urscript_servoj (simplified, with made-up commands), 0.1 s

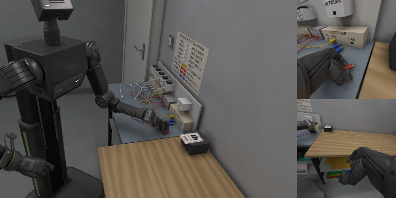R joints -53 41 45 131 95 -64 -9, 270 -317 180, -13 51 -85, 97 26 0, 14, tips 14 20 90, 14 58 91, 6 36 62, -8 34 55, -18 33 50. L joints 10 8 -2 81 -34 -67 112, 546 354 0, 53 2 -85, 4 -100 0, 1, tips 14 -28 90, 16 -46 91, 6 -37 55, -8 -35 49, -18 -34 45. Torso joints 780. Base. Camera 802 -715 843, -31 81 -49, 91 41 10
right: servoj([-0.9202, 0.7201, 0.7850, 2.2928, 1.6638, -1.1236, -0.1564])
right: rq_move(210)
right: set_thumb([0.014, 0.020, 0.090])
right: set_index([0.014, 0.058, 0.091])
right: set_middle([0.006, 0.036, 0.062])
right: set_ring([-0.008, 0.034, 0.055])
right: set_little([-0.018, 0.033, 0.050])
left: servoj([0.1807, 0.1368, -0.0291, 1.4110, -0.5973, -1.1757, 1.9565])
left: rq_move(251)
left: set_thumb([0.014, -0.028, 0.090])
left: set_index([0.016, -0.046, 0.091])
left: set_middle([0.006, -0.037, 0.055])
left: set_ring([-0.008, -0.035, 0.049])
left: set_little([-0.018, -0.034, 0.045])
set_torso([0.780])
set_base([0.000, 0.000, 0.0000])

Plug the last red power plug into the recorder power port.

right: set_middle([0.006, 0.036, 0.061])
left: servoj([0.1675, 0.1396, -0.0061, 1.5184, -0.5783, -1.2548, 1.9076])
left: rq_move(255)
left: set_thumb([0.015, -0.036, 0.087])
left: set_index([0.017, -0.038, 0.088])
left: set_middle([0.006, -0.037, 0.054])
left: set_ring([-0.008, -0.036, 0.048])
left: set_little([-0.018, -0.034, 0.043])
set_base([0.000, 0.000, -0.0001])
